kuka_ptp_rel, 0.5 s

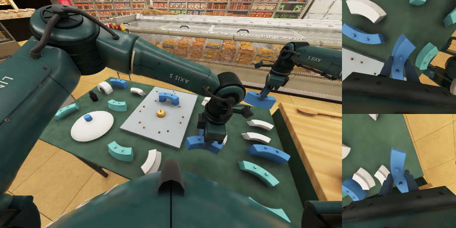R joints 101 44 -116 45 -72 83 -59, 580 -463 129, 0 0 -100, 84 -54 0, 33. L joints 109 -8 -105 94 -71 72 -3, 324 -123 129, 0 0 -100, -99 17 0, 33. Torso joints 372. Base. Head 0 46. Camera 110 0 481, 70 0 -72, 0 -100 0

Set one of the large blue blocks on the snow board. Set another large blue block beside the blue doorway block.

R: PTP_REL {A1 2.55, A2 -2.29, A3 2.14, A4 16.24, A5 -2.10, A6 -0.75, A7 -16.53}
R: GRIP(1.3)
L: PTP_REL {A1 4.73, A2 17.31, A3 -6.38, A4 10.81, A5 1.34, A6 -3.05, A7 19.50}
L: GRIP(0.0)
